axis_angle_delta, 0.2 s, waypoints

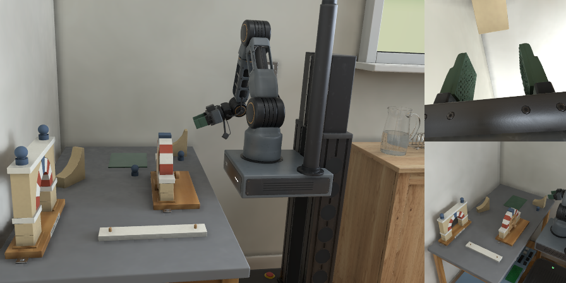R 260 -309 148, 92 -6 -38, 6 100 0, 54. Base. Camera 504 1375 510, -18 -95 -25, -98 17 5

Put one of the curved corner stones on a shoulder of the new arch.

position: 0.8 0.0 -1.5; rotation: 0.71 0.46 0.53 0.1
base: 0.0 0.0 0.0
